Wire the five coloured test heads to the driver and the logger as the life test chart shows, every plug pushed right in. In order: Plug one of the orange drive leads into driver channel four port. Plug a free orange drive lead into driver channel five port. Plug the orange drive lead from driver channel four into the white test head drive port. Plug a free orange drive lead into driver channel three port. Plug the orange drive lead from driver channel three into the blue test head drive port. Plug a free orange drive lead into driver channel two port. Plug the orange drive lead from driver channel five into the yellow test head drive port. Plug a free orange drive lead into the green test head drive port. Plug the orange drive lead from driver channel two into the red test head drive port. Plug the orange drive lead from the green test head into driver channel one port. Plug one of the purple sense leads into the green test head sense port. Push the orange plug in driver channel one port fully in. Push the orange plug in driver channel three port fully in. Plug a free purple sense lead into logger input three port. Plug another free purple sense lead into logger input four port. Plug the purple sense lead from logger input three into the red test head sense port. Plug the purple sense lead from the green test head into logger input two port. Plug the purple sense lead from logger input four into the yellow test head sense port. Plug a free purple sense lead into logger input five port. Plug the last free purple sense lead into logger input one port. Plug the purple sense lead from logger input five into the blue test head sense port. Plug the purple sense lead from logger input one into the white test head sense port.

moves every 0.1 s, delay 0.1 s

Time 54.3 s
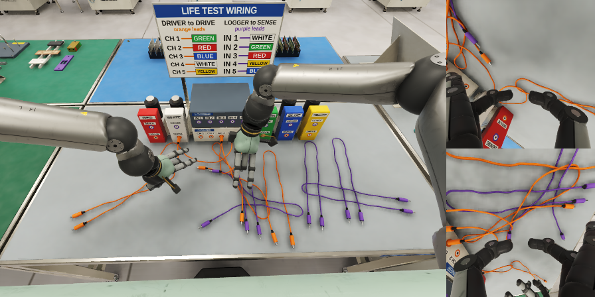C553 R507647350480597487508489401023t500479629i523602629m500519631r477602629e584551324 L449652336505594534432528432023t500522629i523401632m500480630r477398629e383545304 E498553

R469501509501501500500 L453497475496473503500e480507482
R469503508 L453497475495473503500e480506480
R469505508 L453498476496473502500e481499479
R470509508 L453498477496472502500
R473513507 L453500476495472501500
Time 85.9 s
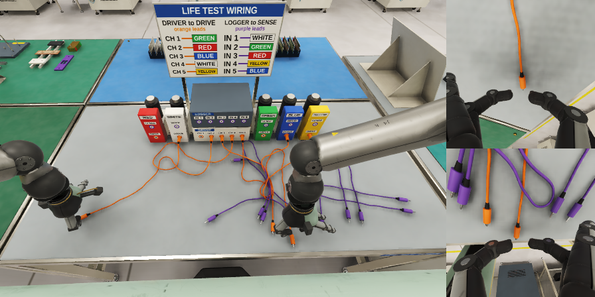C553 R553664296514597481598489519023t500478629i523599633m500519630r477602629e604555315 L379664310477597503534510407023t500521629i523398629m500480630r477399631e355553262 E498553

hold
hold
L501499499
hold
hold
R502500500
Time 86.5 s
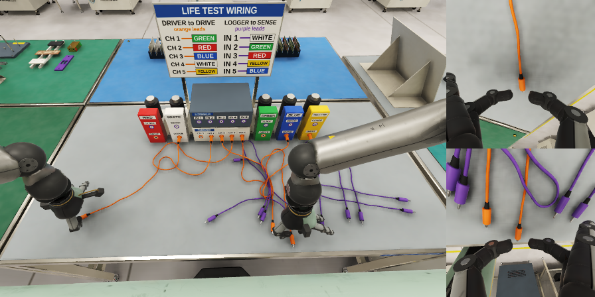C553 R552665295514597481598489518023t500478629i523599633m500519630r477602629e603556315 L379665310477597502534511407023t500521629i523398629m500480630r477399631e355554262 E498553

R503500501 L502499500
hold
hold
R500501499 L501500499
R501506500501501500500 L502505501
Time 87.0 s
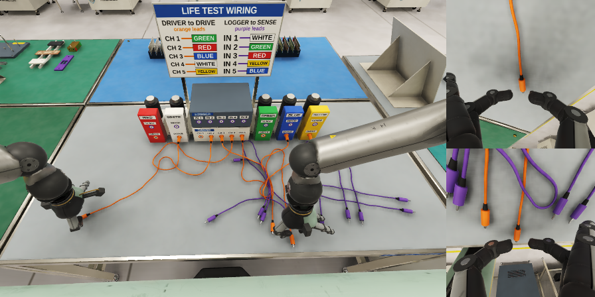C553 R553665296514597481598490518023t500478629i523599633m500519630r477602629e604556315 L380665310477597502534510407023t500521629i523398629m500480630r477399631e355554263 E498553

R501512500 L502510503
R501516500501501500500 L502513502e502509506
R501516499 L501514500
R501513499 L500512498
R501510498 L500508499
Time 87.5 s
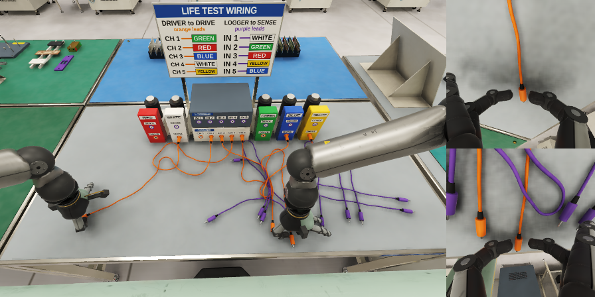C553 R553672296514597482598489517023t500478629i523599633m500519630r477602629e603561315 L380672311477597502534510407023t500521629i523398629m500480630r477399631e356558265 E498553

R501505499 L501504499
hold
hold
Rt500500501i500504496m500499500 Lt500499501m500502500r500498498
Rt500504501m500495500 Lt500496501m500505500
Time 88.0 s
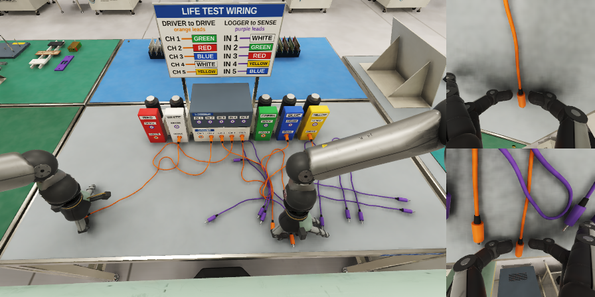C553 R553675296514597482598489517022t500479628i523599633m500519630r477602629e603562315 L380674311477597502534510407023t500521628i523398629m500480630r477399631e357559267 E498553

hold
Rm500495500 Lm500505500
Rt500503501m500495500 Lt500497501m500505500
Rm500495500 Lm500505500
Rt500502501m500495500 Lt500497500m500505500
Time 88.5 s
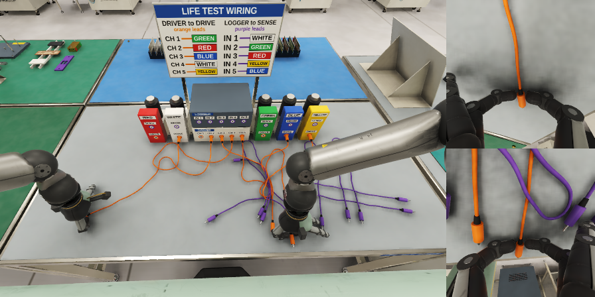C553 R553675296514597482598490517011t500484628i523598633m500513630r477602629e603562315 L380674311477597502534510407012t500516629i523398629m500487631r477400632e357559266 E498553

Rt500503501m500495500 Lt500499500m500501500
Rt500499500i500504496m500498499 Lt500499499i500501501m500504498r500498498
Rt500502499i500502498m500494496r500496504 Lt500496498i500506505m500508495r500501501
Rt500505497i500498501m500490493r500494505 Lt500494497m500512493r500504504
Ri500496503m500490493r500494505 Lt500494497i500506505m500510494r500506505
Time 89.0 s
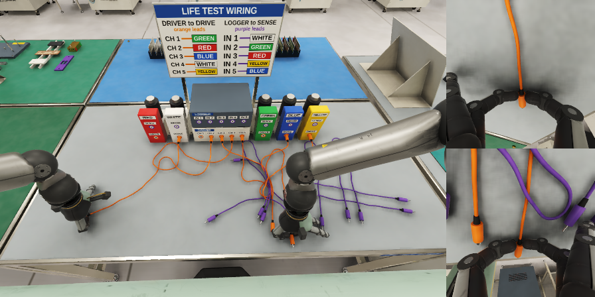C553 R553675296514597482598489517008t500484628i523597634m500510630r477601630e603562315 L380674311477597502534510407008t500515628i523400632m500490630r477401633e357559266 E498553

R501500499t500507497i500495503m500489494r500494505 Lt500493497i500506505m500511495r500507505
R501497499i500497502m500490495r500494505 L501496500t500492496i500506505m500510495r500507505
R501492499r500493505 L501491500t500495497i500507505m500507497
R500488499t500505498i500499501m500493497r500494504 L501487499t500497498m500504498r500505503
R501485499t500504498m500495498 L501484498500499499500i500502501
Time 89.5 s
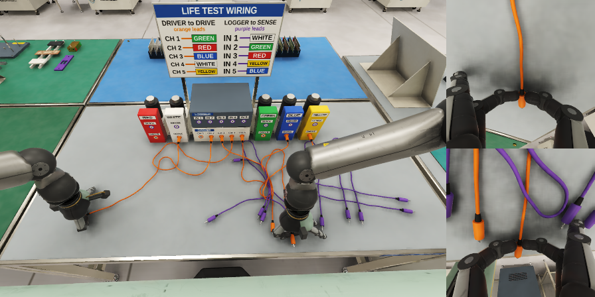C553 R553672296514597482598489517006t500485628i523587641m500509630r477591639e603561315 L380672311477597502534510407007t500515629i523410639m500491630r477410639e357558265 E498553

R501482499t500503499m500496499r500496503 L500482498i500502501m500504498
R500482499r500496502 L501482499500500500500i500502501r500503501
R500486499i500501499r500497501 L501486499i500503502r500503501
R501490499t500504498i500501499m500494497r500500499 L501489500i500503502r500503502
Rr500498501 Lr500504502
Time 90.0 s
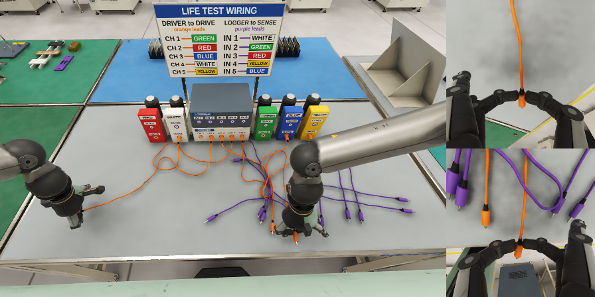C553 R553664296514597482598489517007t500485629i523588641m500510631r477585642e604556315 L380663311478597502535510407007t500515629i523413641m500490630r477416642e355556262 E498553

R501498499i500503498r500495503
L500499499r500502501
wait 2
L501499499
hold
R501500498
hold
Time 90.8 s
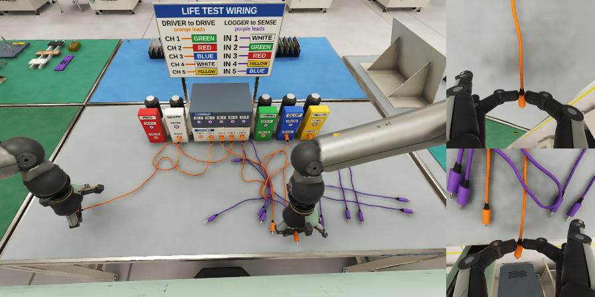C553 R553663296514597482598489517007t500485629i523588641m500509631r477581644e605555314 L380663311477597502535510407007t500515629i523415642m500490630r477419644e355555262 E498553

hold
hold
R500492500t500506497i500503498m500491496r500501499 L501495499t500494497i500499499m500507496
R500483502t500508496m500488494e501487500 L501489500t500492496m500511495r500501500
R499473509t500508495i500502499r500499500e502478499 L503481501i500501500m500511494
